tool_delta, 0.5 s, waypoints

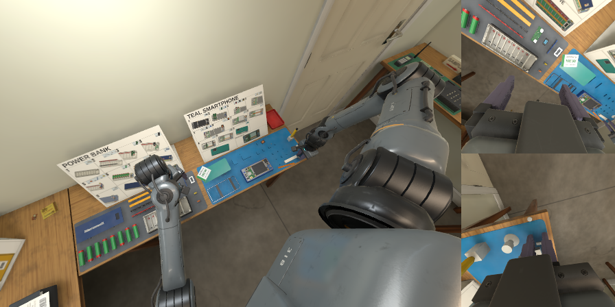R 399 888 381, 0 100 0, 39 0 -92, 17. L -219 660 151, 0 100 0, 62 0 79, 94. Base. Head -52 66. Camera 901, 0 91 41, 100 0 0

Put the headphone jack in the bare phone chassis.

R500500500500500500491 L500500500 B500500500
